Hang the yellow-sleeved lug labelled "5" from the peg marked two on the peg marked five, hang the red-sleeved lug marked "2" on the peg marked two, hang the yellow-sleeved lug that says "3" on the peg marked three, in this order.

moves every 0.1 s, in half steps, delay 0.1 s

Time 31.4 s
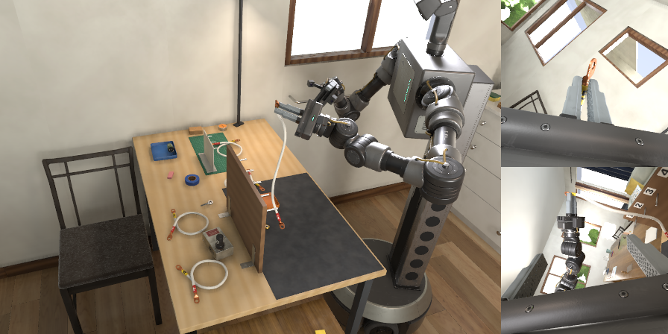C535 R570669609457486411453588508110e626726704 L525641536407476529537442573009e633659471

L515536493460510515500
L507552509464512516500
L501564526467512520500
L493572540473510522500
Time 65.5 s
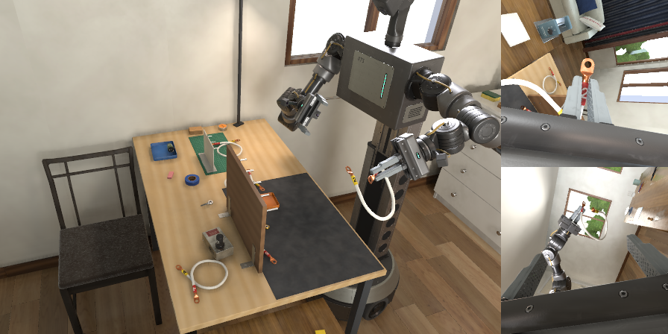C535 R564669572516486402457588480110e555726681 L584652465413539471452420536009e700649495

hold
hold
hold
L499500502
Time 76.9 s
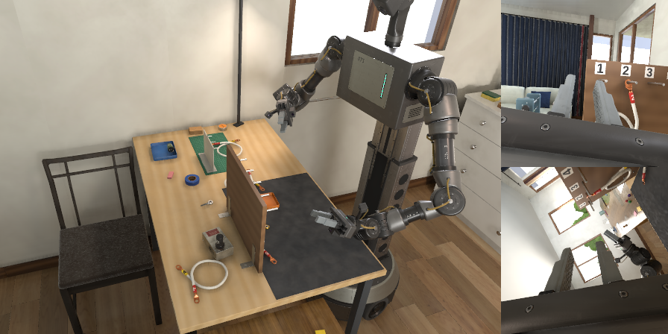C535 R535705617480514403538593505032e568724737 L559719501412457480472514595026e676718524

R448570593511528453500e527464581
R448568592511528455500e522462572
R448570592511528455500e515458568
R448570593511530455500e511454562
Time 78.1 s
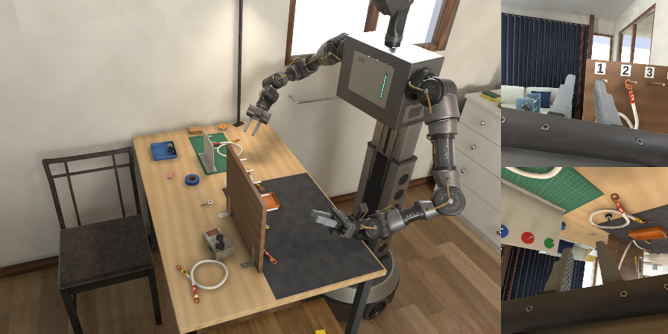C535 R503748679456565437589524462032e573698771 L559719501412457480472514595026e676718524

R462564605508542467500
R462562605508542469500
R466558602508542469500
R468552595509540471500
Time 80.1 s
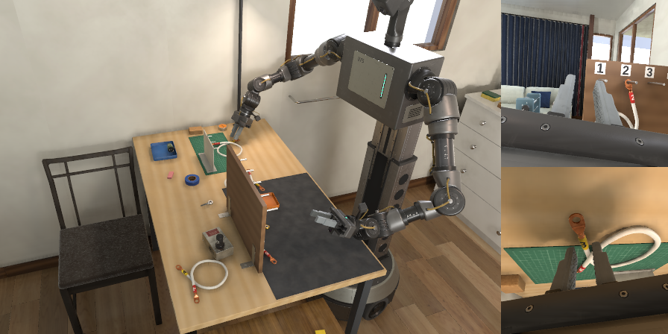C535 R486776712460586468562500422022e565700766 L559719501412458480472514595026e676718524

R501520498
R502516501
R500510500
hold
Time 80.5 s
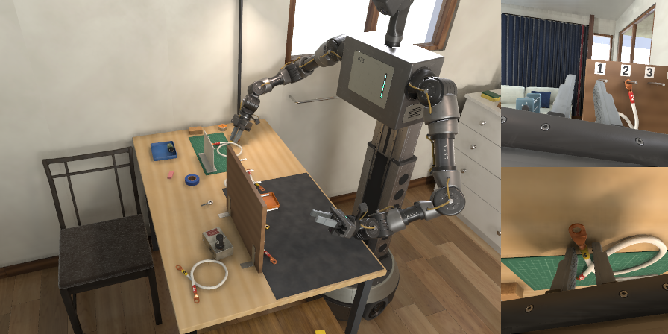C535 R486779712460586468562500422022e566702764 L559719501412457480472514595026e676718524

hold
R500500500500500500478
hold
hold
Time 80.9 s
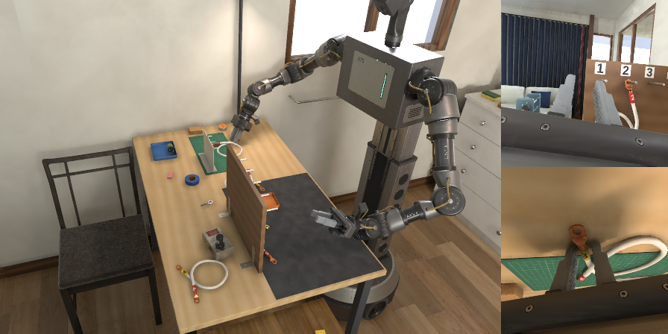C535 R486780712460586468562500422014e566702764 L559719501412457480472514595026e676718524

hold
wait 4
R500498500
R500490500
R500476500
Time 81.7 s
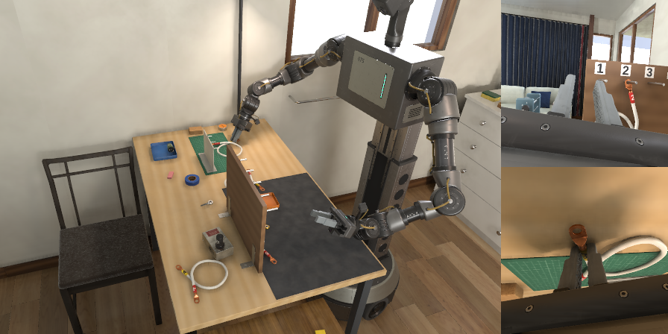C535 R486779712460586468562500422009e566702764 L559719501412457480472514595026e676718524

R500458500
R502444501
R500450500
R500464500
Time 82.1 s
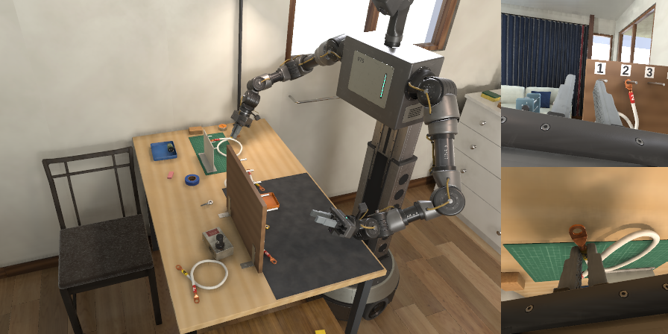C535 R486770712460586468562500422009e564696768 L559719501412457480472514595026e676718524

R501484498
hold
R500500500499500502500
hold
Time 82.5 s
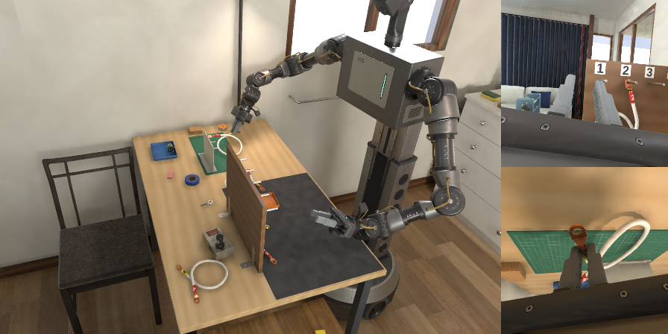C535 R486767712460586468562500422009e564695768 L559719501412457480472514595026e676718524

hold
hold
hold
R498488499500500506500
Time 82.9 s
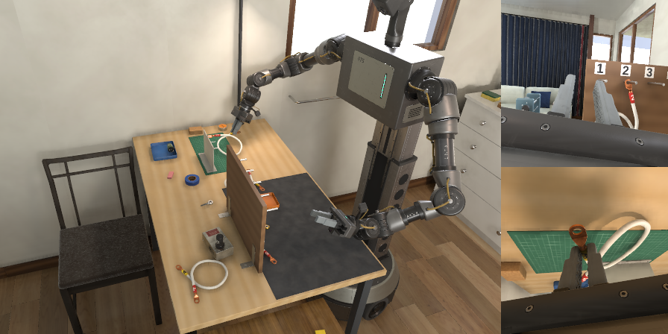C535 R486767712459586468562500422009e564695769 L559719501412457480472514595026e676718524

R497474501499500515500
R496456500499498525500
R495438496497496535500
R496424488500496545500
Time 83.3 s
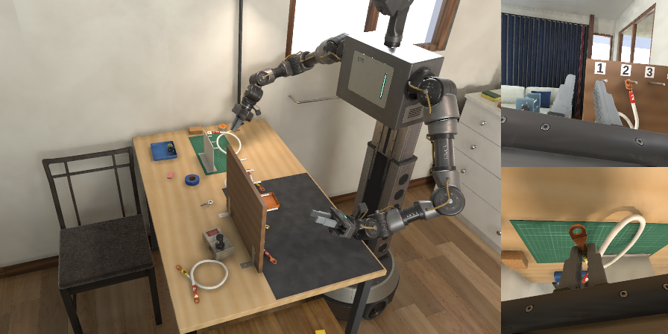C535 R485761712449580467562508422009e571693773 L559719501412458480472514595026e676718524

R497414480502494552500
R500414466504492553500
R504416450506488552500
R509426431508482548500
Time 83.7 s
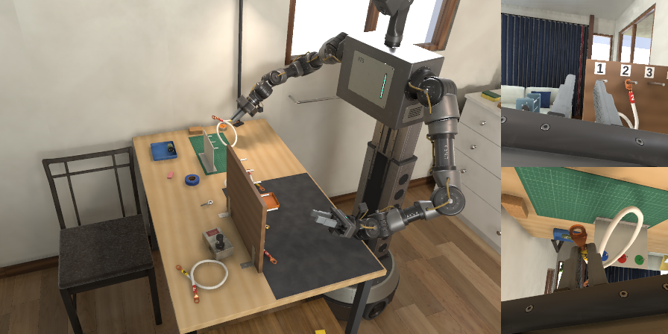C535 R485743706426558465559532426009e585699774 L559719501412457480472514595026e676718524

R514434411509476544500
R523446400511470538500
R533452391513464533500
R540458389516458525500
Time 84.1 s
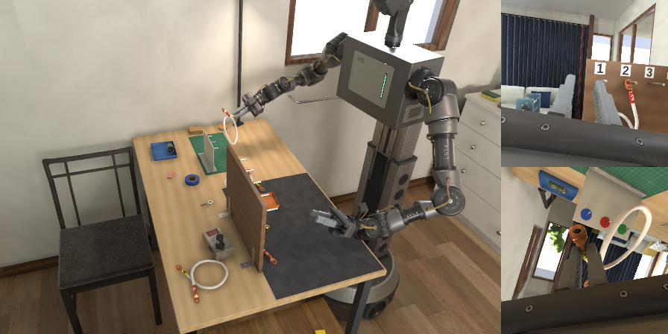C535 R488731691419539456559553438009e589708768 L559719501412457480472514595026e676718524

R547466394516454519500
R552472402516452515500
R557474406517450513500
R559476413518450509500
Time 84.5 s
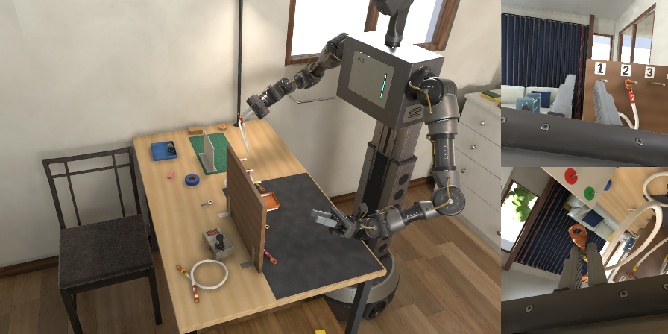C535 R499723665433534434565570470009e578708765 L559719501412457480472514595026e676718524

R560480420519448507500
R564480428519448505500
R566480433519450505500
R566482433519450505500
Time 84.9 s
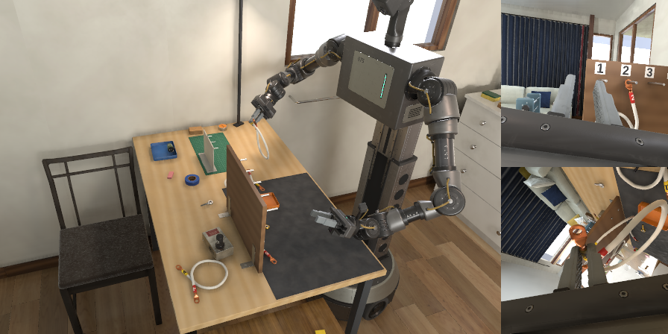C535 R512718648458540419565576504009e561700763 L559719501412458480472514595026e676718524

R564484432521450508500
R561486429521452512500
R559490424522456515500
R552492413524460522500
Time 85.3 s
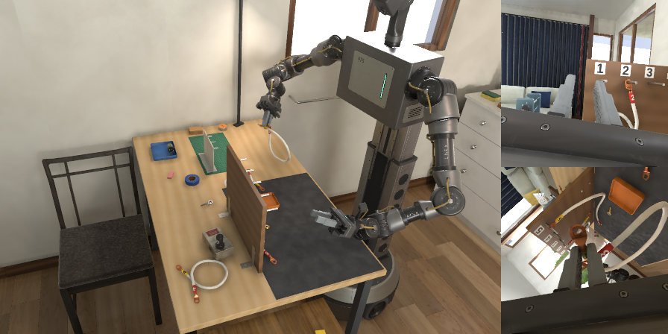C535 R526715633484550415551578536009e543698748 L559719501412458480472514595026e676718524

R542496405522466527500
R531502396522474532500
R520508392521482536500e434484342
R509512390519490541500e442464348
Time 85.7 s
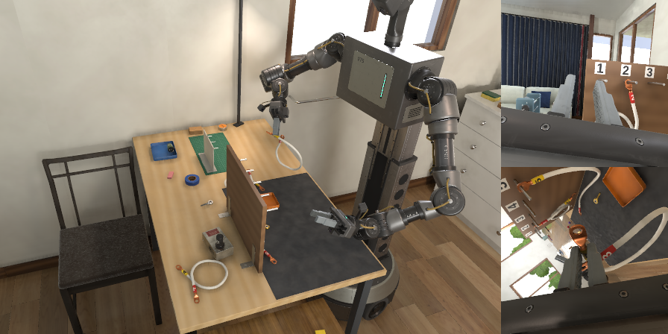C535 R534714615491560420527579556009e530700725 L559719501412458480472514595026e676718524

R501514389516496542500e459458350
R494516393516500542500e477464352
R489518393516504542500e499480354
R485520394515506544500e517494363
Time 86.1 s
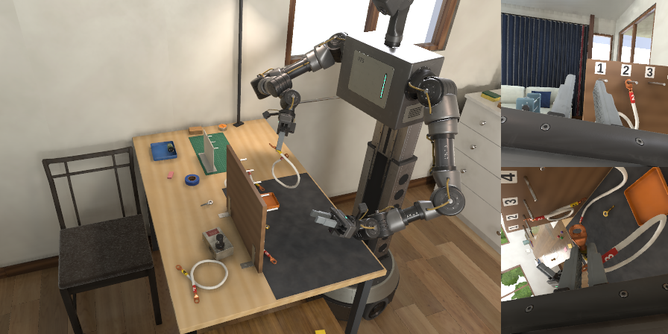C535 R534718588473565429497573568009e522692684 L559719501412458480472514595026e676718524

R484520402514508542500
R484518413512508537500
R485516426510508531500
R487516439509508527500
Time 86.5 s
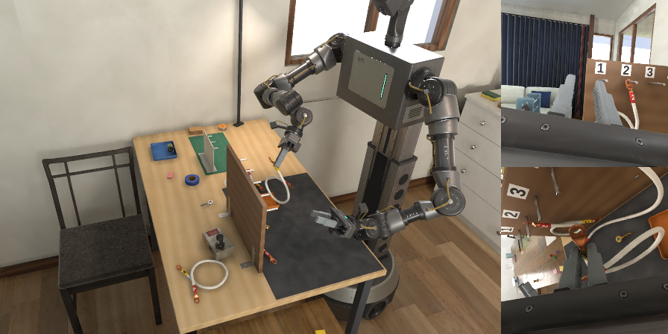C535 R531722567452561437480562576009e527689663 L559719501412458480472514595026e676718524

R486512448509508522500
R487512450509508521500
R489512451509506521500
R489512451507506520500
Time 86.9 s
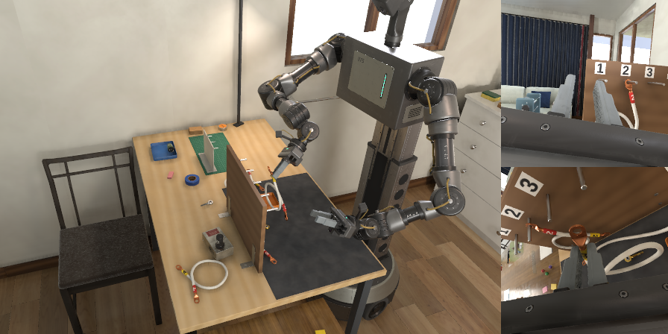C535 R528725556438555444473552581009e531682649 L559719501412458480472514595026e676718524

R489510451507506520500
R490510458506506517500
R491508462505506515500
R495508474505504510500
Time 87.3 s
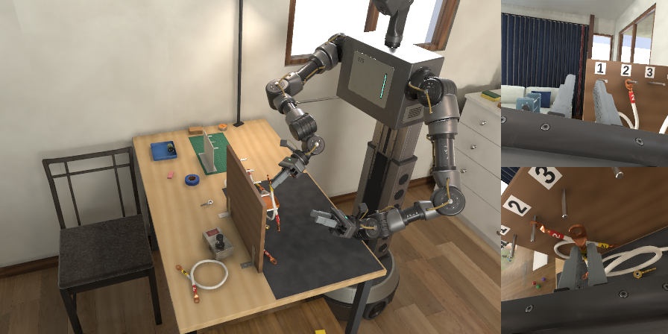C535 R526726546429549449470544584009e536677638 L559719501412458480472514595026e676718524

R497504486504504506500
R498502495501502503500
hold
hold
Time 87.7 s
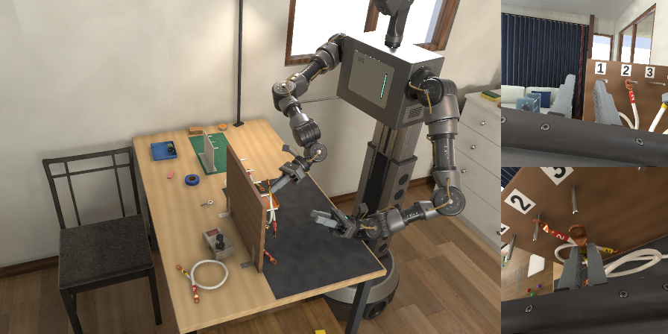C535 R525727542425546452469540586009e541676633 L559719501412457480472514595026e676718524

hold
hold
hold
hold
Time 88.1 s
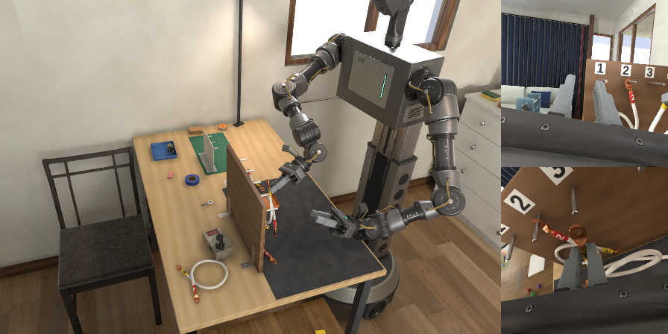C535 R525727542425546452469540586009e541676633 L559719501412458480472514595026e676718524

hold
hold
hold
R496498500501500498500
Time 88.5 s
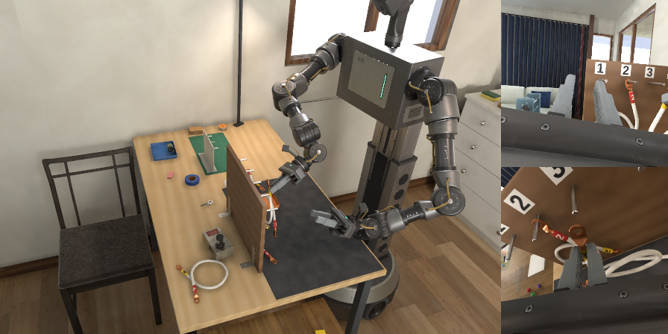C535 R525728542425546452469540586009e541676633 L559719501412457480472514595026e676718524

R488496498501498498500
R482496496501498498500
R478496496
R481498495
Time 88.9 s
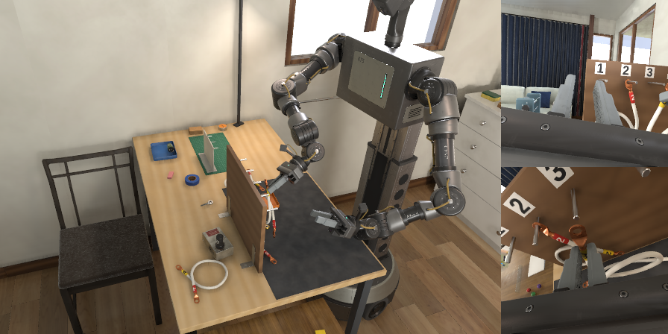C535 R523727541426547452469540586009e540675633 L559719501412457480472514595026e676718524

R482498496
R483498494
R481498493
R478500492
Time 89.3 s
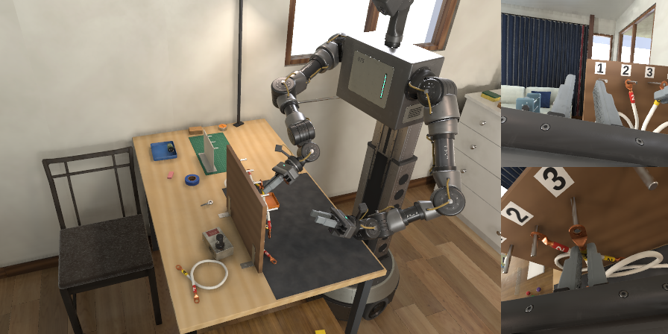C535 R518727540426547452469540586009e539672633 L559719501412457480472514595026e676718524

R473500492
R477498493
R485498494
R493498497
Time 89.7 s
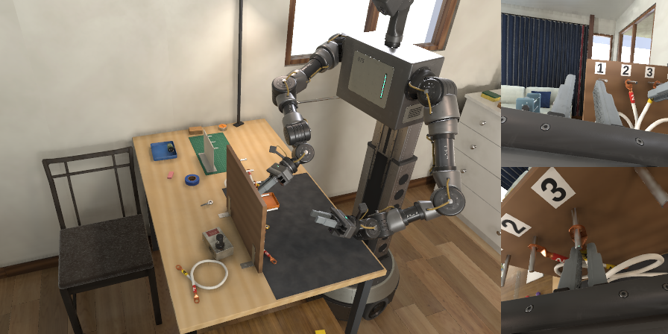C535 R513727538426548452469540586009e539671632 L559719501412458480472514595026e676718524

hold
hold
hold
hold
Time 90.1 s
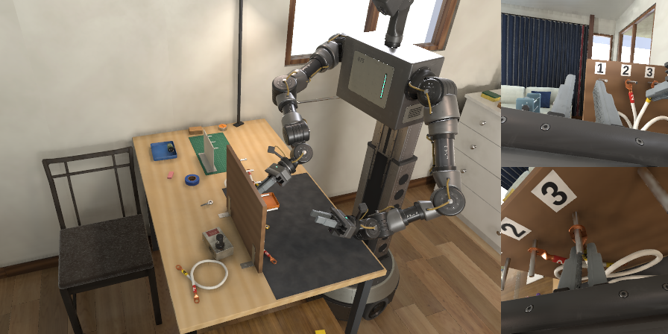C535 R512727538426547452469540586009e539671632 L559719501412457480472514595026e676718524

hold
hold
hold
hold
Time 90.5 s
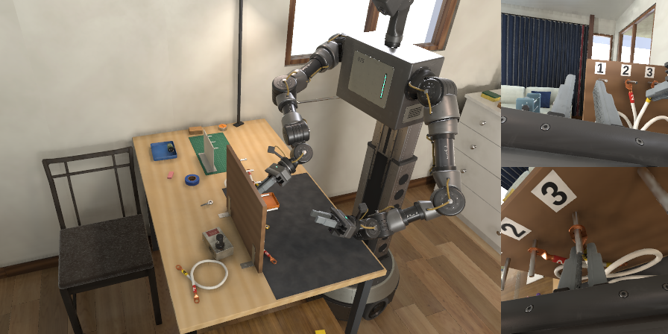C535 R512727538426547452469540586009e539671632 L559719501412457480472514595026e676718524

R499498502500500500517
hold
R500500500
hold
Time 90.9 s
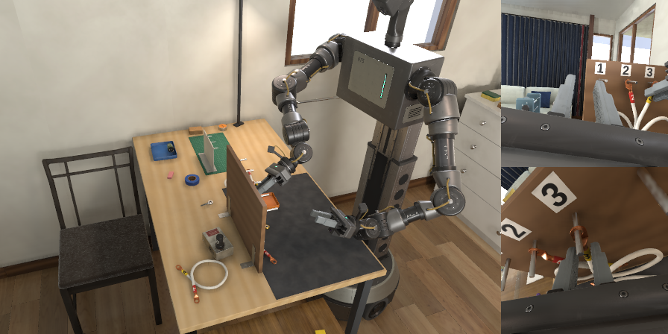C535 R512727538426547452469540586026e539671632 L559719501412457480472514595026e676718524

hold
hold
hold
R504500501
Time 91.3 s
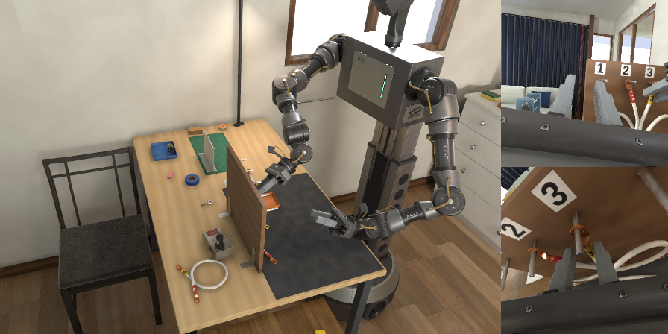C535 R512727538426547452469540586026e539671632 L559719501412457480472514595026e676718524

R506500502
R513500505
R524498509501500498500
R541498516499498497500
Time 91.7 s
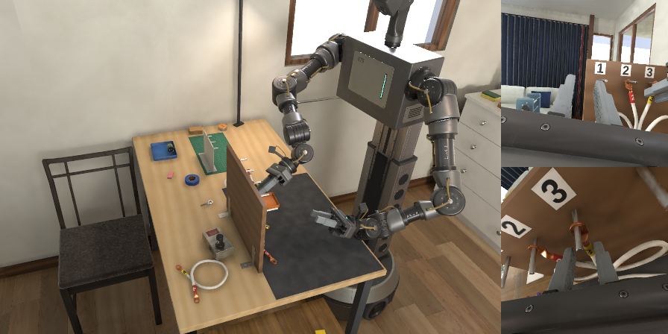C535 R514727539427548452469540586026e539672633 L559719501412457480472514595026e676718524

R558500522499498497500
R573500528501496496500
R583498529502496494500
R581500529500496494500
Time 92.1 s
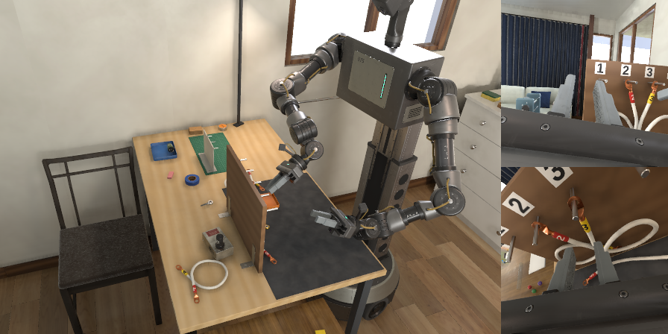C535 R528727544429550450468541586026e539679636 L559719501412457480472514595026e676718524

R574502526500496494500
R557502519501496496500
R538502512501498496500
R519500507
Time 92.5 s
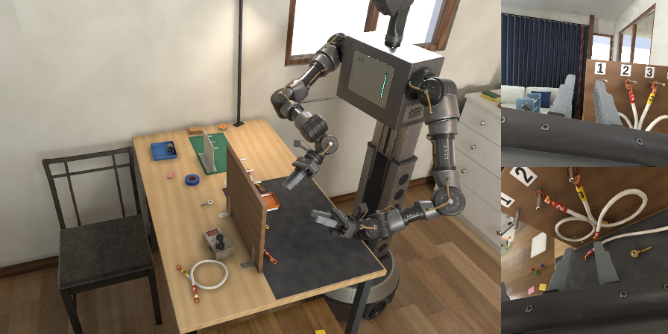C535 R542727548433553448467541585026e543689638 L559719501412457480472514595026e676718524

hold
hold
hold
R500500500
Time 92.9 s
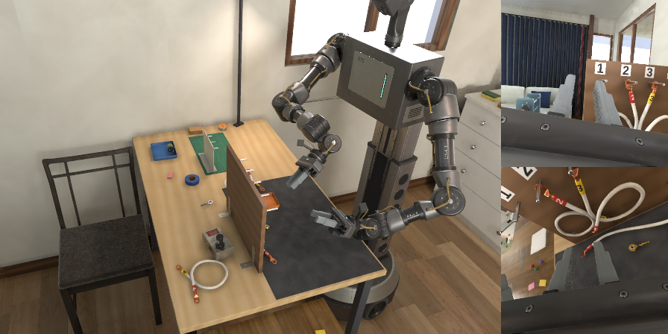C535 R543727549433553448467542585026e544690639 L559719501412457480472514595026e676718524

hold
hold
hold
hold
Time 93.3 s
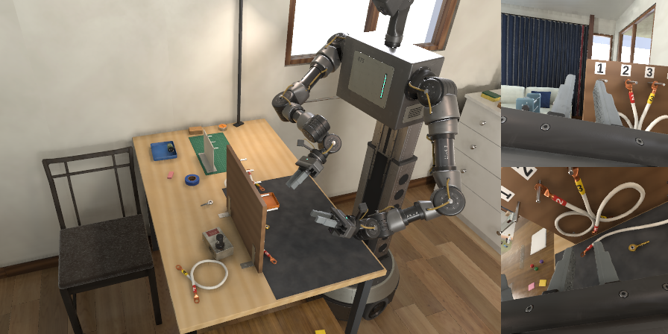C535 R543727549433553448467542585026e544690638 L559719501412457480472514595026e676718524

hold
hold
hold
hold
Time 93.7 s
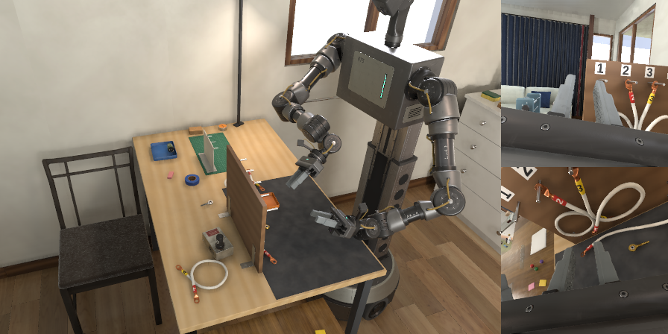C535 R543727549433553448467542585026e544690638 L559719501412457480472514595026e676718524

done
